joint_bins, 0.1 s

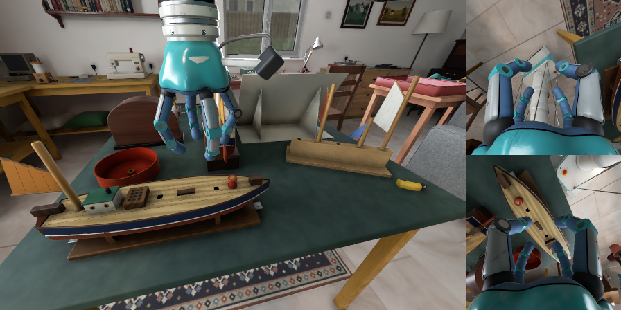R joints 80 43 -73 114 87 -87 -1, 379 -110 218, 0 0 -100, 4 100 0, 52, tips 0 -33 123, 32 0 123, 0 32 123, -33 0 123. L joints 56 82 -73 132 -103 73 69, 321 329 146, 0 0 -100, 100 8 0, 53, tips 0 33 123, 33 0 123, 0 -34 123, -33 0 123. Torso joints 483. Base. Head -28 32. Camera 156 -42 338, 75 -40 -53, -47 -88 0

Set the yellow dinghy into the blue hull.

128 128 128 128 128 128 127 104 128 128 128 128 128 128 128 128 128 128 128 128 128 127 128 128 128 128 128 108 128 128 128 128 128 128 128 128 128 128 128 128 128 114 128 123 128 128
